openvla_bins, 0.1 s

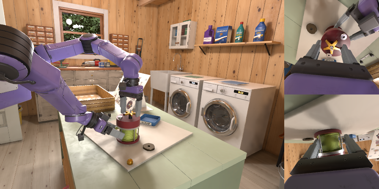R -115 171 741, 68 47 56, -53 -22 82, 80. L -52 78 719, -4 97 24, -87 -15 47, 67. Base. Camera 394, 4 -97 -23

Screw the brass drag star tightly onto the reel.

128 128 128 128 128 128 190 128 128 128 129 86 117 182 128 128 128
